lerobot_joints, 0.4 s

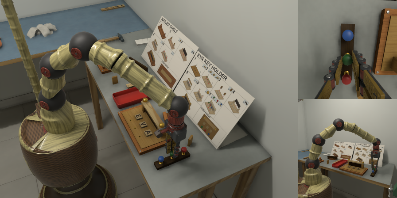R joints 48 18 24 78 0 61 -54, 452 -470 66, 0 1 -100, -9 100 1, 23. Torso joints 98. Base. Camera 44 -1112 1073, 30 67 -68, 91 -42 0
{"j1.pos": 48.4, "j2.pos": 17.6, "j3.pos": 23.9, "j4.pos": 77.6, "j5.pos": 0.5, "j6.pos": 61.0, "j7.pos": -53.9, "grip.pos": 17, "t1.pos": 97.8, "forward.pos": 0.0, "left.pos": 0.0, "turn_left.pos": 0.0}

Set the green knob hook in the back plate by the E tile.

{"j1.pos": 48.5, "j2.pos": -0.3, "j3.pos": 28.9, "j4.pos": 92.9, "j5.pos": 0.7, "j6.pos": 43.0, "j7.pos": -68.6, "grip.pos": 0, "t1.pos": 97.9, "forward.pos": 0.0, "left.pos": 0.0, "turn_left.pos": 0.0}
